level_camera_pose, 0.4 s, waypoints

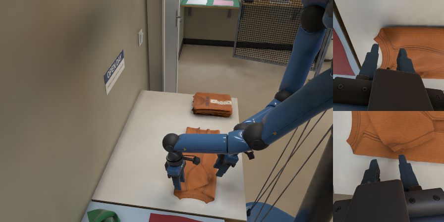R 231 933 888, -34 94 -2, -7 -1 100, 38. L 60 959 834, 16 99 -5, 36 -1 93, 36. Base. Camera 1023, 0 57 82, 100 0 0
R558733472466594498493499600038 L515740459516599495536499593036 B500500500

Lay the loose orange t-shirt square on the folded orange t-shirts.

R549745455462592507503494600038 L516750460518598502526494596039
